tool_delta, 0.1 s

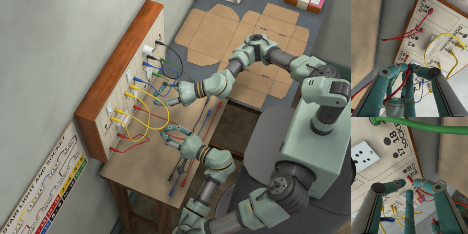R -68 1444 892, -95 30 -6, 21 48 -85, 20, tips 0 -18 146, 16 9 147, -15 9 147. L -39 1446 749, -82 13 55, -52 -56 -65, 4, tips 0 9 147, 10 -6 147, -8 -5 147. Base. Camera 1660, 0 87 49, 100 0 0

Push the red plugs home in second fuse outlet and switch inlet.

R500500500500500500501t500500500i500500500m500500500 L499499498500500500527t500473482i468519472m532519472 B500500500
